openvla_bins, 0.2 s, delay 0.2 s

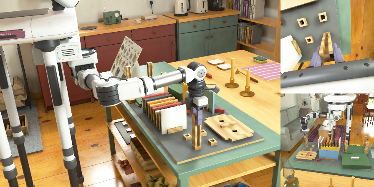R 241 114 1368, 8 92 39, 34 34 -87, 30. Base. Camera 807, -7 -92 -39

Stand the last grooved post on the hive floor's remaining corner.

122 97 122 128 123 126 45 128 128 128
